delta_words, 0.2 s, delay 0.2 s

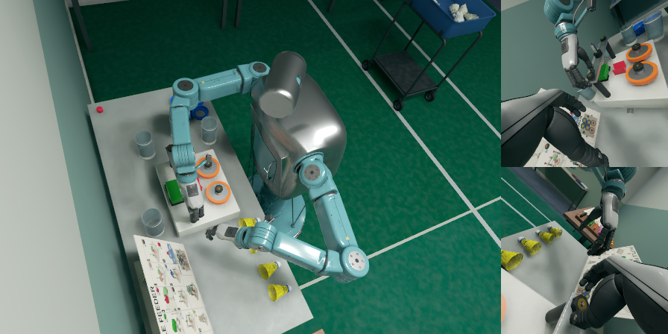R -43 1124 496, -1 100 0, 32 0 -95, 46, tips 9 13 124, 21 74 125, 4 74 125. L 67 1108 377, 0 100 0, 94 0 -35, 85, tips 15 3 125, 21 -97 126, 4 -96 125. Base. Camera 1330, 11 85 52, 99 -13 0

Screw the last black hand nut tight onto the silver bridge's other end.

R right 8 near 32 tipaway 0 close 5t509505500i500499500m500499500 L right 0 close 1t500500500i500500500m500500500 B500500500
